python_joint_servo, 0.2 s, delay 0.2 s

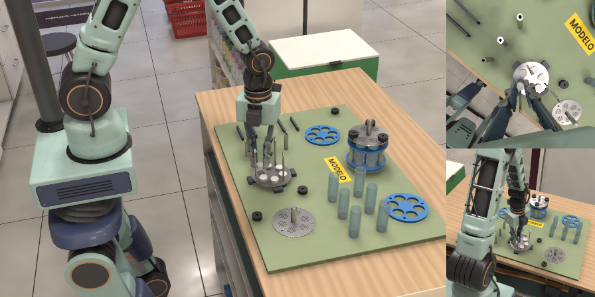R joints 1 26 2 127 -2 28 -57, 408 0 67, 0 -1 -100, 86 -51 0, 18. Torso joints 438. Base. Camera 148 -1032 832, 13 82 -56, 98 -20 -7
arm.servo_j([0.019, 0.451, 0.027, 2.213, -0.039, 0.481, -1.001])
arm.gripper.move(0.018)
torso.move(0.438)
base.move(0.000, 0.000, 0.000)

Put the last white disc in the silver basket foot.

arm.servo_j([0.017, 0.484, 0.025, 2.215, -0.042, 0.445, -0.998])
arm.gripper.move(0.011)
